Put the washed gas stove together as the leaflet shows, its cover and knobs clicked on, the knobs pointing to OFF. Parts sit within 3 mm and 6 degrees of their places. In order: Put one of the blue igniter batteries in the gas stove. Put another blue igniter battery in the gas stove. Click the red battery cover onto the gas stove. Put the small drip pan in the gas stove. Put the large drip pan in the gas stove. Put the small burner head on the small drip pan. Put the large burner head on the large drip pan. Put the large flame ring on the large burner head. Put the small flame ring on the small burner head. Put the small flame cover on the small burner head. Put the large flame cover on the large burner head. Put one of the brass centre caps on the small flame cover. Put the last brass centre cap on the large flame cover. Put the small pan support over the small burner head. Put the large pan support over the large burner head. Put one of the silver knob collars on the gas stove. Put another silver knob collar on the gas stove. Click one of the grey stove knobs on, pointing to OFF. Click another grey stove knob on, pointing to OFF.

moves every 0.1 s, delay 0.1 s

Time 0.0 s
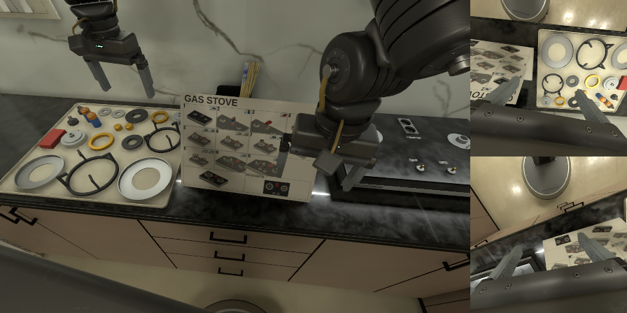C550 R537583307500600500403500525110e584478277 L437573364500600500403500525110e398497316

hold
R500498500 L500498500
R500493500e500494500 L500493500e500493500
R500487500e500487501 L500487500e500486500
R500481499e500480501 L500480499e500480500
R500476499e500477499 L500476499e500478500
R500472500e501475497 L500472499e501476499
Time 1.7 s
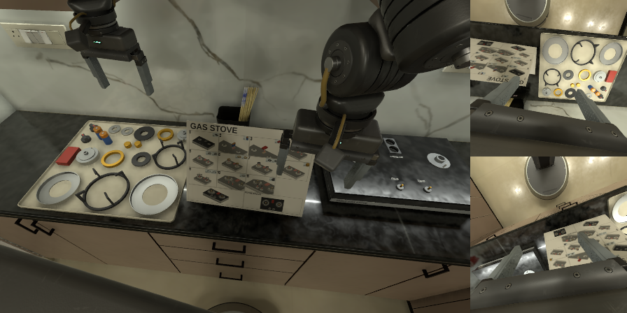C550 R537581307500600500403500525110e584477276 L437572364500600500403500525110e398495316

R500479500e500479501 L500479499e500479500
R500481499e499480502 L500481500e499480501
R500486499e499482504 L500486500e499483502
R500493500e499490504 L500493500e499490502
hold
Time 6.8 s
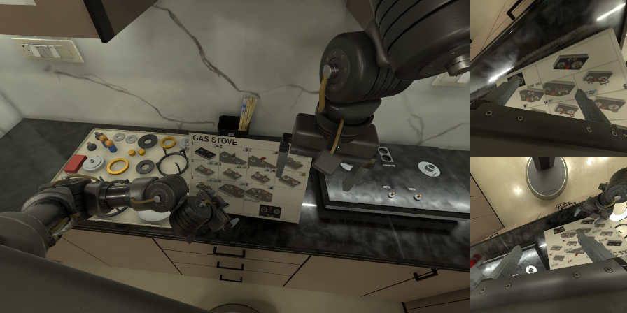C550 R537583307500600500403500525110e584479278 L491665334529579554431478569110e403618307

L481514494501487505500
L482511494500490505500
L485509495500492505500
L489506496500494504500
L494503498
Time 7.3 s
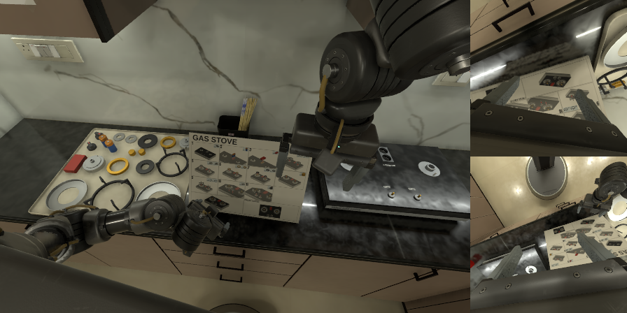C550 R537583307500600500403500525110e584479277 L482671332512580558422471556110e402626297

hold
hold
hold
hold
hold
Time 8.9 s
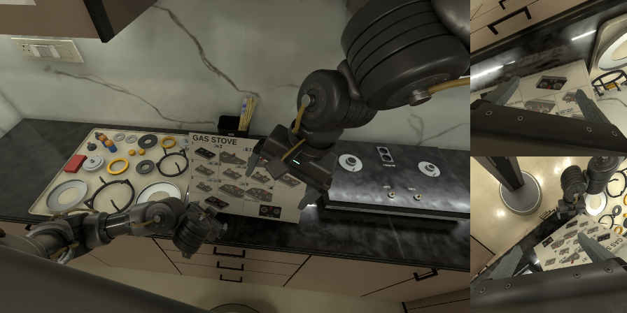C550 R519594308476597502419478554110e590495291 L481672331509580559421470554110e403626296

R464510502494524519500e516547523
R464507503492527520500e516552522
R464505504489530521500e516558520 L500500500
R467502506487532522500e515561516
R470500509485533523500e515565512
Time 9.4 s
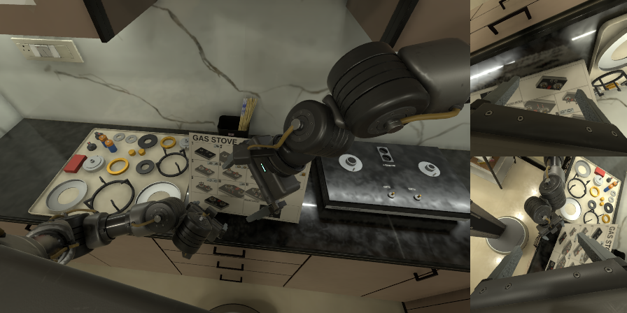C550 R501598310446584508464469588110e597520303 L481672331509580559421470554110e403627296

R474498512482535524500e514567508
R481497515479536525500e514568502 Le500501499
R488498518478537525500e512567496
R496501521478538525500e512570491
R505504523480537524500e512569485
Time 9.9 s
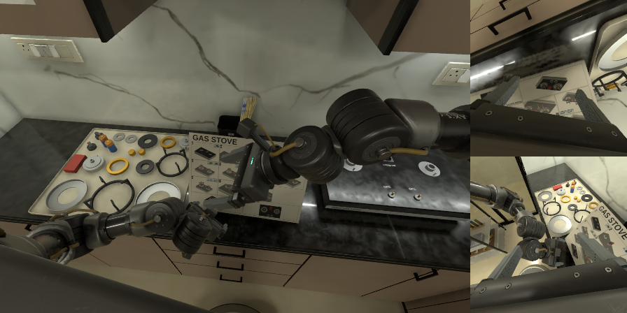C550 R491598319424559528539508592110e605561305 L481672331509580559421470553110e403626296

R516511523483536521500e513567480
R526517522486536518500e512563475
R534521519489536516500e512559470
R540524514490535514500e511555467
R544526509491534512500e509551465
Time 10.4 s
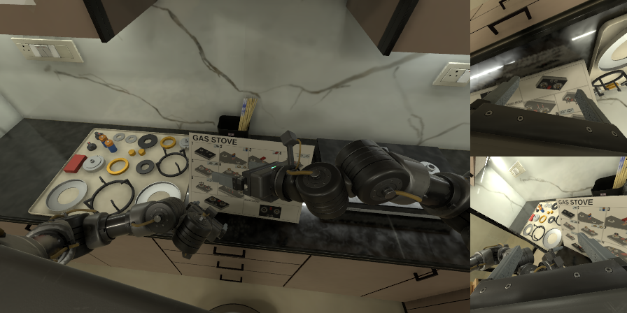C550 R505606329436546561576546545110e612592292 L481672331509580559421470554110e403627295

R545527505491532510500e507545464
R545526500492530509500e506539464
R544525496493528507500e505535466
R543524493494526506500
R539521491495524504500
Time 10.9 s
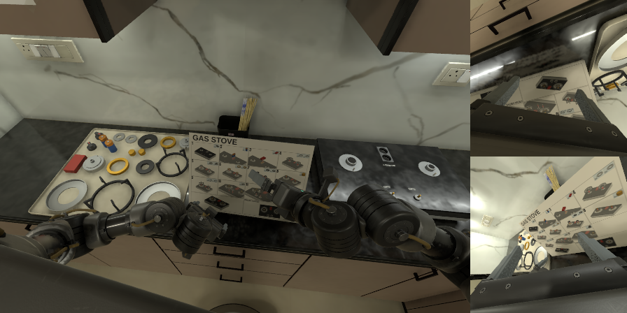C550 R528620329467549581579562495110e616612273 L481672331509580559421470553110e403626296

R535518490496521503500e502521473
R530516489497517503500e499520475
R525513489498514502500
R519509491498511501500
R513506494499508501500
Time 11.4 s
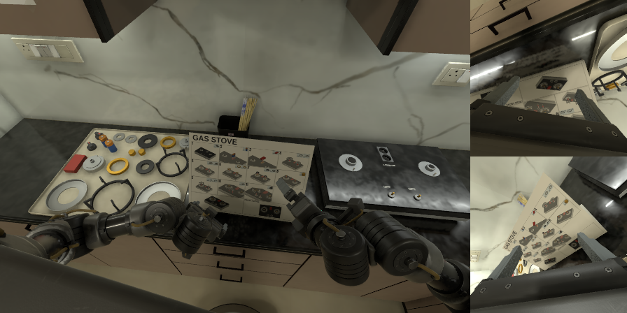C550 R543627324489553584570564469110e617620262 L481672331509580559421470554110e403627296

R508504497499504500500
hold
hold
hold
R510501503501509508500 L498498500500499499500
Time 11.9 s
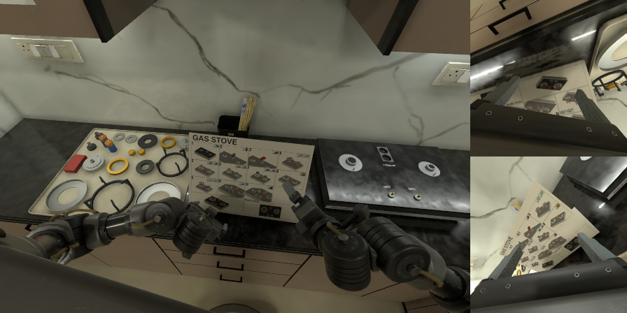C550 R545629323492553584569564466110e617620260 L481672331509580559421470554110e403627295

R520502507501517516500 L497496501500498499500
R524503510501520520500 L496495502499498498500
R525503510501520520500 L496494502499498498500
R525503509501521520500 L495494502500498498500
R525504509500521520500 L495493502500498498500
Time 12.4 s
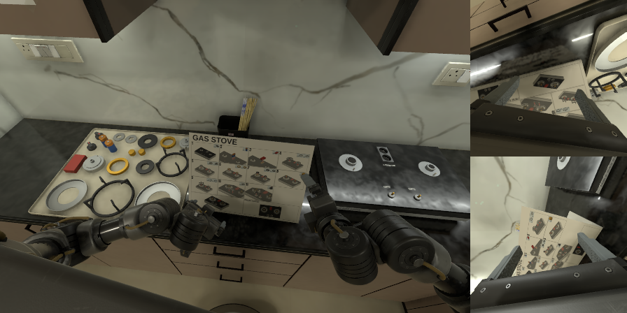C550 R557630327504551586531581451110e619619260 L479669332509581558418473551110e400629290

R525504509500521520500 L495492503500497498500
R525504508501521520500 L495493502499497497500
R525504507501521519500 L494491503499497497500
R525503508501520519500 L493491503500497497500
R524504508501520520500 L493490503500497497500
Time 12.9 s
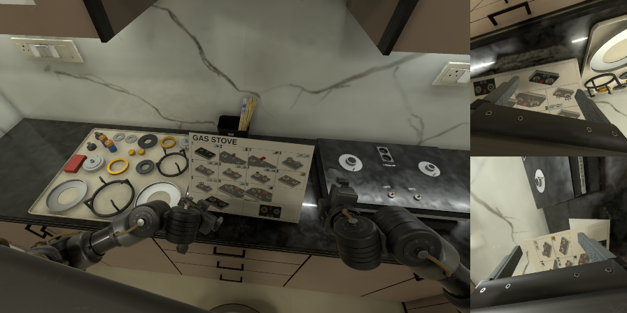C550 R569632332517554582481584449110e622619255 L476666333511581558415478547110e399632280

R524504508501520520500 L492489504500496497500
R524504508501520519500 L493490503499496497500
R524503508501520519500 L492489504500496497500
R524503508501521520500 L492489504500496497500
R522504505501520520500 L491488505500496496500
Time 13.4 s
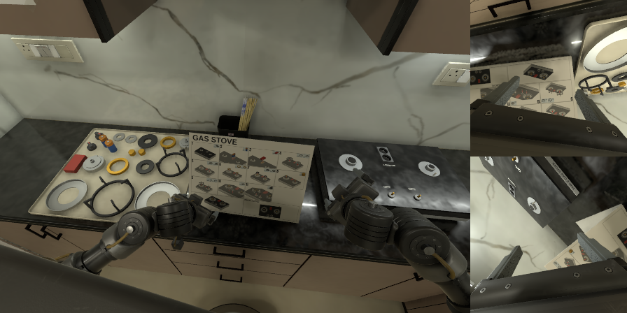C550 R581634336525560576441572463110e621623248 L472661335511581558411482542110e401636269

R516507492500519519500 L491489504499496496500e519512470
R509509478499517519500 L491490504499496497500e520510475
R505510469499517520500 L492489504500496498500e518508483
R505510468500517520500 L492490503500497498500e516506487
R505510470499517519500 L493491504500497497500e515505489
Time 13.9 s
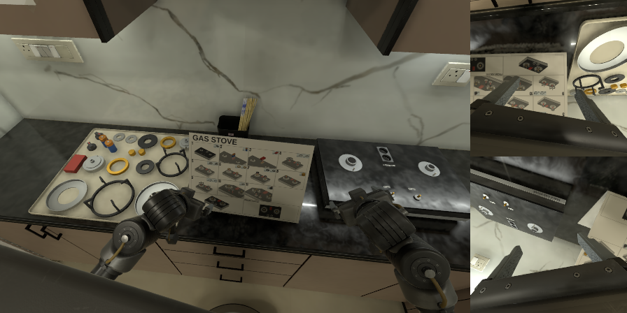C550 R587639328525570567411543488110e604637233 L468656337512581557408488536110e411642256

R505511471499517519500 L493492504500497497500e514504491
R504511470499517520500 L493492504500497498500e512503494
R504511470499517519500 L493493503500497498500e511502496
R504509473499515517500 L494493503500497498500e510502498
R504508478499512514500 L494493503499497498500e509502499
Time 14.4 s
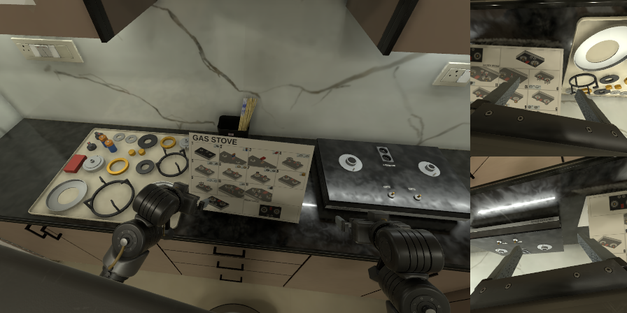C550 R590645311517580558402507518110e581645215 L464651339513581557405493531110e420644250

R502505487499507509500 L495493503499497498500
R501502496499503503500 L495495502499498498500
L496495502500498498500
L496495502500498498500
L496495502500498499500
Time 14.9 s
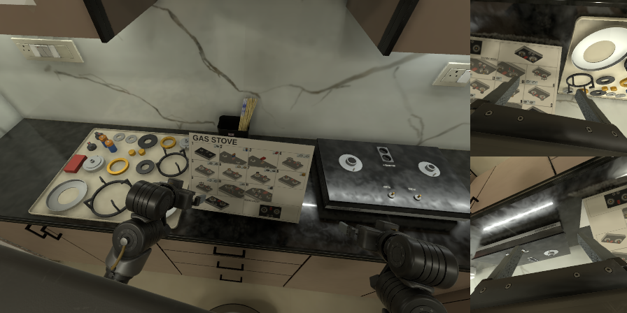C550 R590646308514581556403500525110e576646213 L462649339514581557404497528110e424645250

L496495502500498499500
L496496502500499499500
L497497502500499499500
L498497501500498499500
L498497501
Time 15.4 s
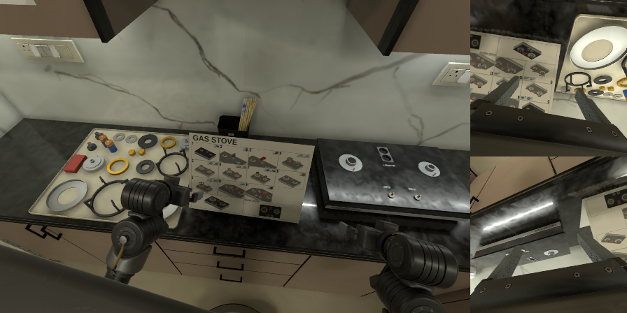C550 R590646308514581556403500524110e577646213 L460647341514581557403499525110e426645251

L498498500499499499500
hold
hold
hold
B500500502
B499500506
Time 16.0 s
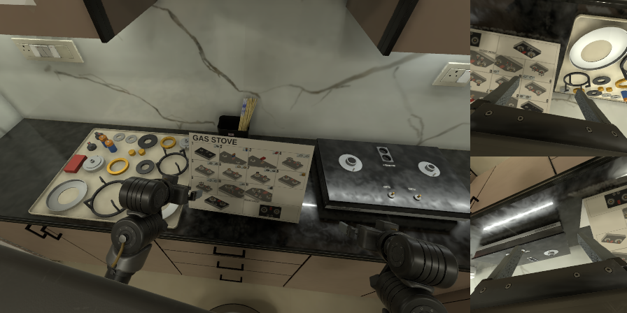C550 R590646308514581556403500524110e577646213 L460646341514581557403500524110e426645251

B497500513
B496500521
B495500529
R499499500 B494500535
L499500500 B492500541
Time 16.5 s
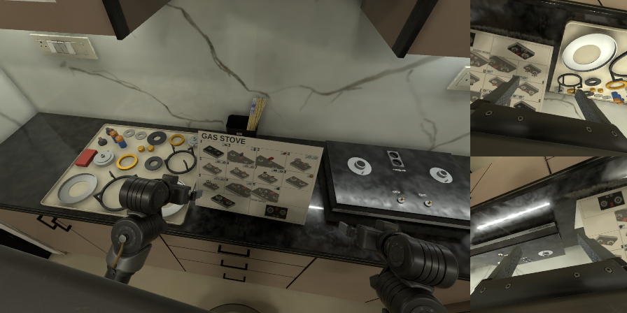C550 R590646308514581556403500524110e576646213 L460646341514581557403500524110e426645251

B491500548
B490500554
R499500500 L499499499 B489499560
B487499565
B486499569
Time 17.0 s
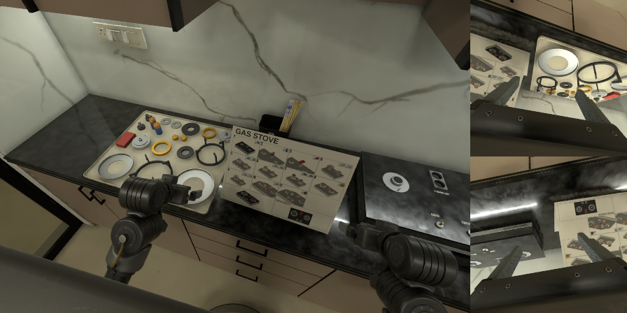C550 R590646308514581556403500525110e576646215 L459646341514581557403500524110e425645249

B486499572
B486499577
L500500500 B485499581
B484499583
B484499585
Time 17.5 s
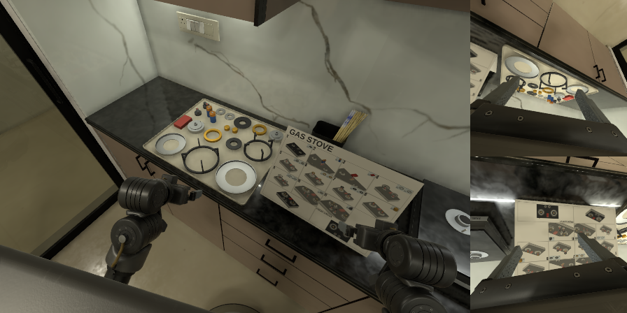C550 R590646308514581556403500524110e577646215 L459646341514581557403500524110e425645248

L499500499 B484499587
B483499588
R500500500 B483498588
B483498588
B484498587
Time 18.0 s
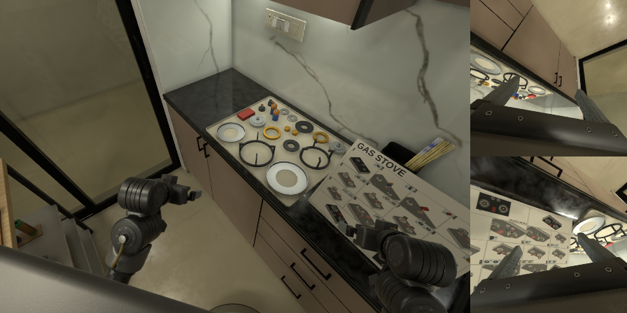C550 R590646308514581556403500525110e577646215 L459646341514581557403500524110e425645248

B484498584
B485498582
B485499580
B485499576
B486499573
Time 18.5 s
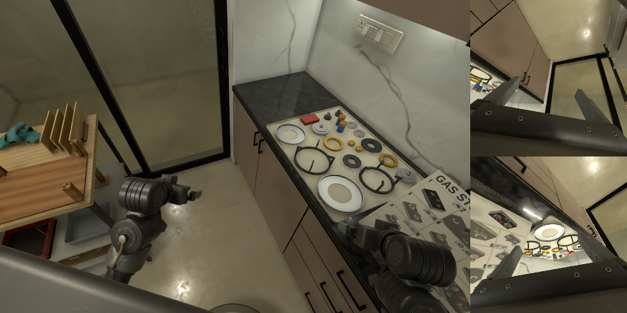C550 R590646308514581556403500525110e577646215 L459646341514581557403500524110e426645248

B487499569
L501500500 B488499565
B489499559
B490499553
B491499546
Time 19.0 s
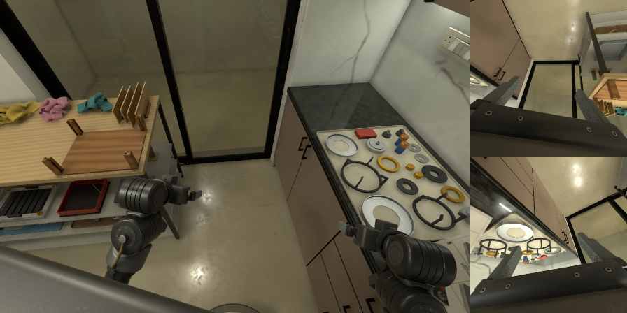C550 R590646308514581556403500524110e577646214 L459646341514581557403500524110e427645251

R501500499 B492499541
L501499500 B494499534
B495499528
L501500501 B496499521
R501500500 B497499514
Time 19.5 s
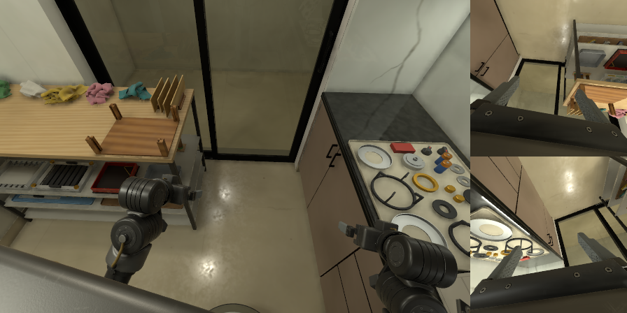C550 R590646308514581556403500524110e577646214 L460646341514581557403500524110e426645251

L501500500
B504499502
B511499500
B520499501
B529500503
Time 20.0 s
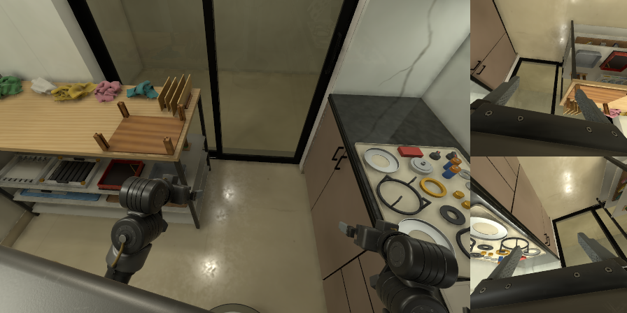C550 R591646308514581557403500524110e577646216 L460646341514581557403500524110e427646254

B538500505
B546500505
B553500503
B559500503
B563500503
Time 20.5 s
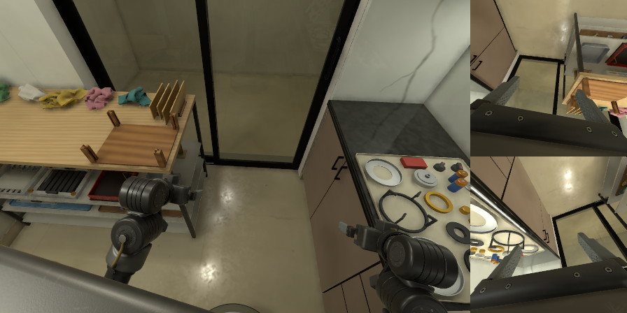C550 R590646308514581557403500524110e578646217 L460646341514581557403500524110e427645255

B568501503
B571501502
B572501501
B574501499
B572501499
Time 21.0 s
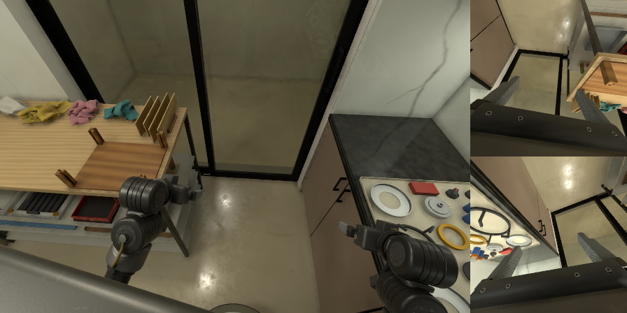C550 R590646308514581556403500524110e578646217 L460646341514581557403500524110e427645255

B571500498
B566500498
B562500499
B556501500
B551501499
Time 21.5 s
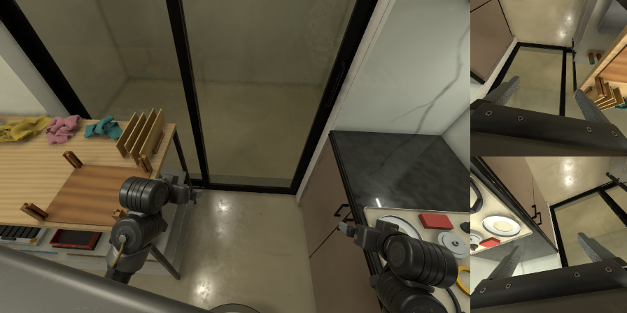C550 R590646308514581556403500524110e577646216 L460646340514581556403500524110e427645254

B543500498
B535500497
B526500499
B517500500
B508500500
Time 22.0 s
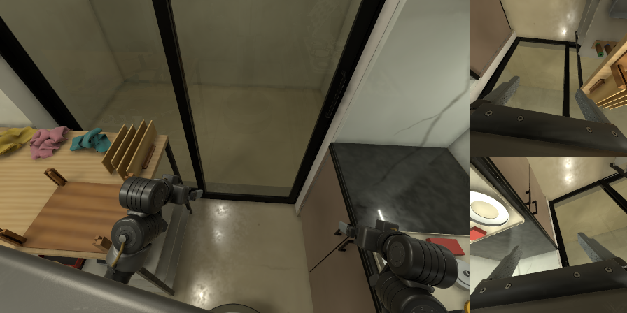C550 R590646307514582556403500524110e576646213 L460646340514581556403500524110e426645251

hold
hold
hold
hold
hold
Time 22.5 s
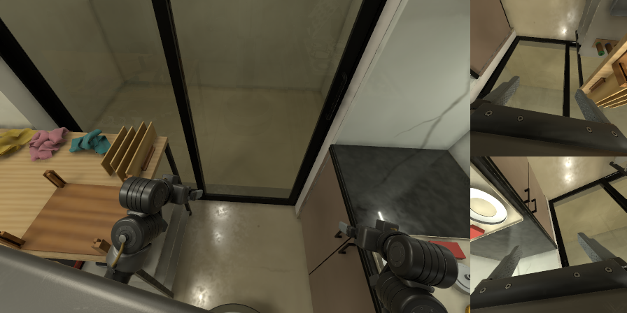C550 R590646308514581557403500524110e577646214 L460646341514581557403500524110e426645252

hold
hold
hold
R515503497499500500460
R532506495498501501460
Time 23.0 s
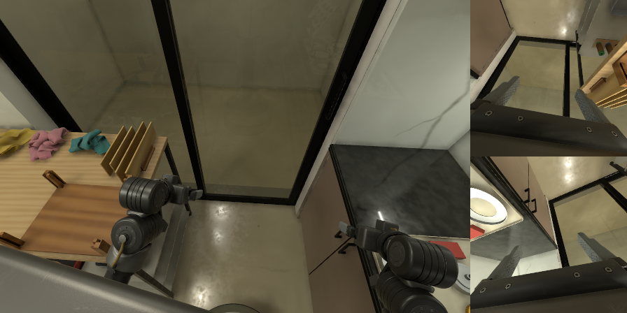C550 R591646308514581556403500524110e576646214 L460646341514581557403500524110e426645252

R545509493497502501460
R553511491497502501460
R559512489496502501465
R560512488496502501500
R562512488496502500500
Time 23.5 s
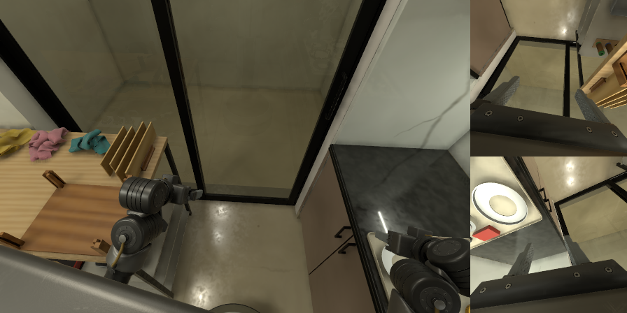C550 R616651303513584552404499527047e572646228 L460646341514581557403500524110e427645251

R561513489496503500500
R562512489495503500500
R562512488495502501500
R562512488496502501500
R562512489496503501500
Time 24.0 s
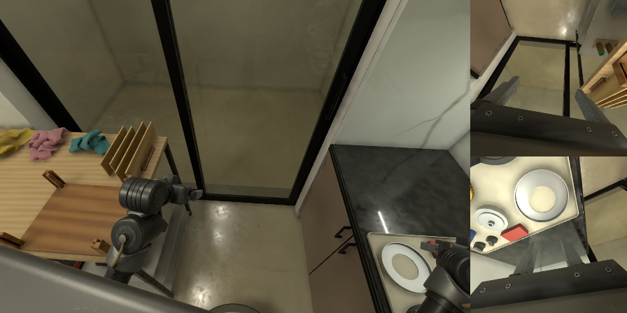C550 R647658298513588545405499530047e584641244 L460646341514581557403500524110e426645251

R561511489496503500500
R561511489496502500500
R561511488496502501500
R561511488496502501500
R560511489496502500500
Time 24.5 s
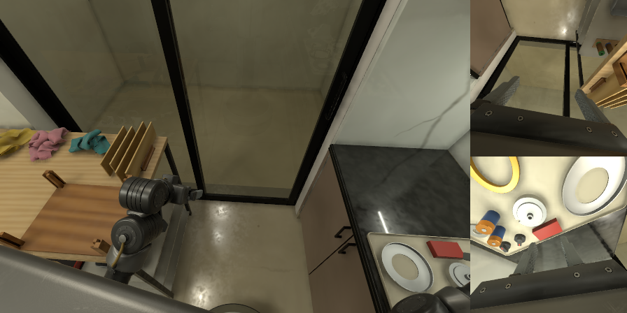C550 R675663293513591540406499533047e599633255 L460646341514581557403500524110e426645251

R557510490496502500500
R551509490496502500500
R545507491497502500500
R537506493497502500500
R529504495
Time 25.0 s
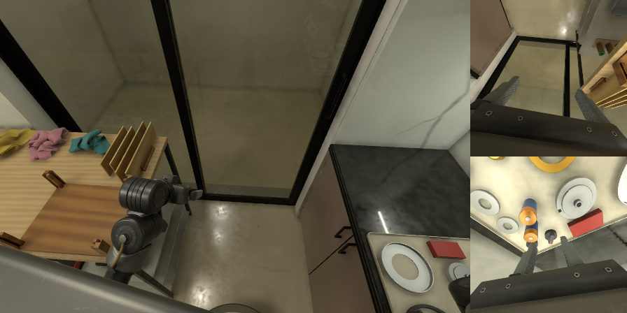C550 R704669287512593533407499537047e625614260 L460646341514581557403500524110e426645251

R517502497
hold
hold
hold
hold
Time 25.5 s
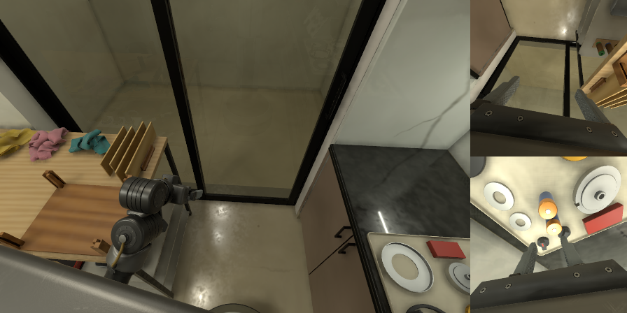C550 R710670286513594532407500537047e629611259 L460646341514581557403500524110e426645251

hold
R485500500500495500500
R471500501499489500500
R466500501499488500500
R472498500500490500500
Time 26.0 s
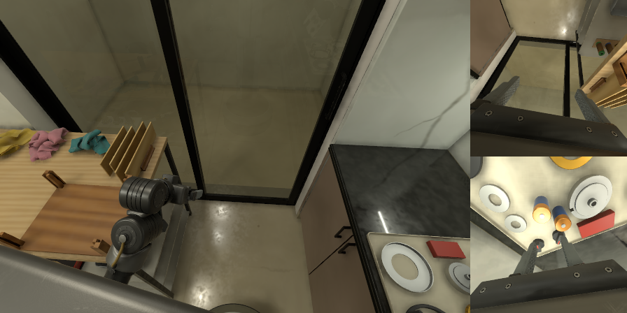C550 R703670286510594532404500528047e621618258 L460646341514581557403500524110e426645251

R482499500500494500500
hold
R500501500
hold
R500502500
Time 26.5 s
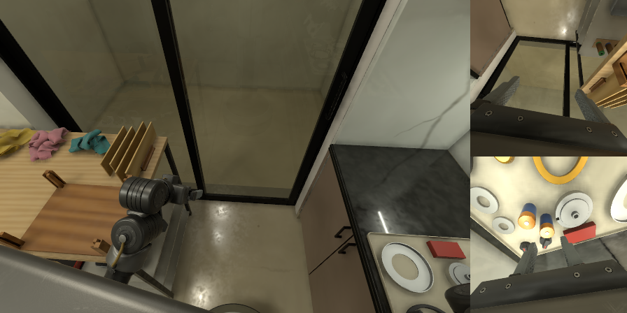C550 R697670286508594533402501522047e618621257 L460646341514581557403500524110e426645252

R500509500501499500500
R501518500501499501500e503495505
R501520500e503495505
R501516500e502497503
R500511500
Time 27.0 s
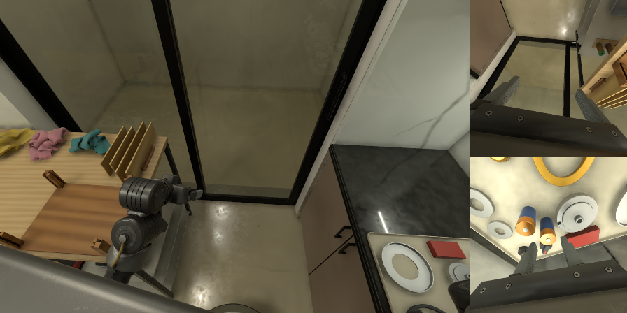C550 R697677286506594534402499521047e619619259 L460646341514581557403500524110e426645251

R499507500
R499503500
R500502500500500500479
hold
hold
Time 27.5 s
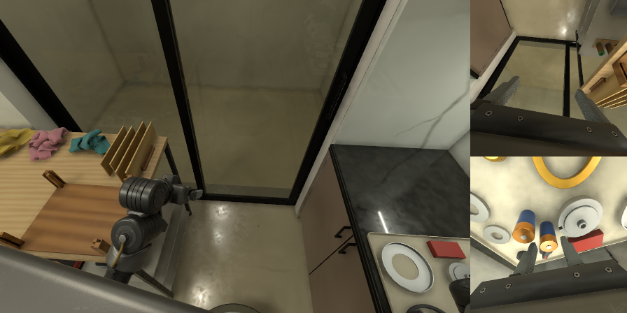C550 R697680287506594534402499521036e619619259 L460646341514581557403500524110e426645252

hold
hold
hold
R500488499
R499474499
R498458500
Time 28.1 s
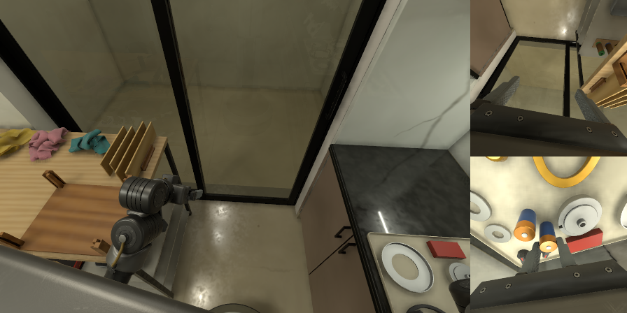C550 R697675286507594534402499521032e619620258 L460646341514581557403500524110e426645251

R492450501501500499500
R474456505503500499500
R454470508504500499500
R440483511504500500500
R436489512504500500500e458530480
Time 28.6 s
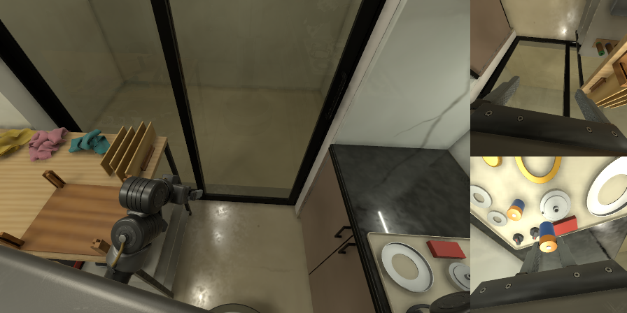C550 R681656289509592537402501522032e608630252 L460646341514581557403500524110e426645252

R434493512505500499500e456527480
R434494512506500498500e454524479
R435495511505500498500e456520478
R435495511504500499500e459517476
R435494511504501501500e464514474
